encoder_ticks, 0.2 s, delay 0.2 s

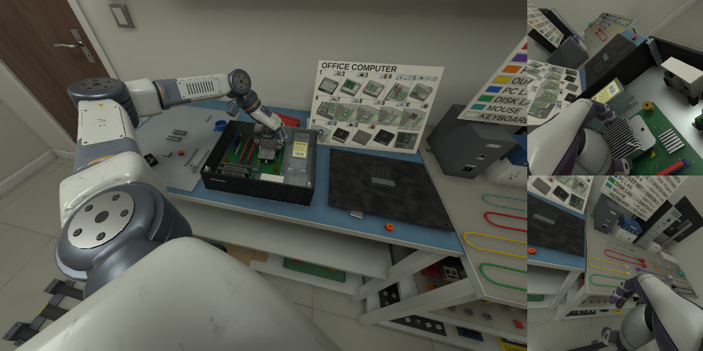R joints 121 78 -103 139 75 -79 63, 423 -268 186, 0 0 -100, 100 0 0, 37, tips 15 20 124, 24 73 125, 6 73 125, -10 40 66, -22 39 60. L joints 96 81 -103 91 122 -60 -58, 502 429 69, 0 0 -100, -54 84 -1, 53, tips 16 -11 124, 23 -79 125, 6 -79 125, -10 -43 56, -22 -42 51. Torso joints 598. Base. Head 45 48. Camera 106 56 507, 47 48 -74, 71 -70 0
3422,2932,876,3630,2897,1152,2765,37,15,20,124,24,73,125,6,73,125,-10,40,66,-22,39,60,3146,2974,874,3085,3435,1366,1391,53,16,-11,124,23,-79,125,6,-79,125,-10,-43,56,-22,-42,51,598,0,0,2048,2563,2594

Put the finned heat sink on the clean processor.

3422,2932,876,3630,2897,1152,2764,37,15,20,124,24,73,125,6,73,125,-10,40,65,-21,39,59,3131,2972,870,3083,3438,1380,1380,38,16,-30,122,23,-70,124,6,-70,123,-10,-43,56,-21,-42,51,598,0,0,2048,2561,2594
